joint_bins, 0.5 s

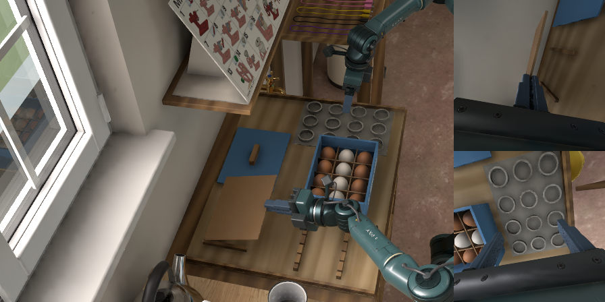R joints 114 64 -114 112 -88 80 -123, 446 -309 143, 14 -3 -99, -19 -98 0, 92. L joints 75 35 -97 94 -8 -41 8, 652 78 129, 92 -32 -24, -24 3 -97, 3. Torso joints 398. Base. Camera 513 1111 1428, 15 -68 -72, -99 -10 -11

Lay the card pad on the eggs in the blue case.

128 128 128 128 128 128 128 214 127 125 123 195 129 57 123 1 127 128 128 128
